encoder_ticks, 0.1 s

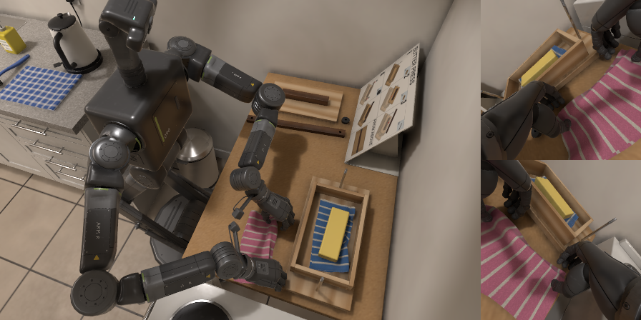R joints 60 67 -76 108 56 -45 30, 473 -290 24, 0 0 -100, 94 34 0, 34, tips 15 22 124, 21 71 125, 4 72 125, -13 72 122, -27 74 109. L joints 71 1 -92 89 32 -85 88, 451 -118 24, 0 0 -100, -100 7 0, 35, tips 16 -22 124, 21 -72 125, 4 -72 125, -13 -71 122, -28 -74 109. Torso joints 317. Base. Camera 561 -573 1045, -25 53 -81, 94 34 -6
2727,2810,1178,3276,2680,1535,2390,34,15,22,124,21,71,125,4,72,125,-13,72,122,-27,74,109,2854,2058,996,3064,2414,1083,3048,35,16,-22,124,21,-72,125,4,-72,125,-13,-71,122,-28,-74,109,317,0,0,2048

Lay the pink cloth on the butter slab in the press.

2717,2806,1176,3267,2671,1546,2391,35,15,23,124,21,71,125,4,72,125,-13,71,122,-27,74,109,2845,2056,992,3056,2406,1087,3054,35,15,-22,124,21,-71,125,4,-72,125,-13,-71,122,-28,-73,109,317,0,0,2048
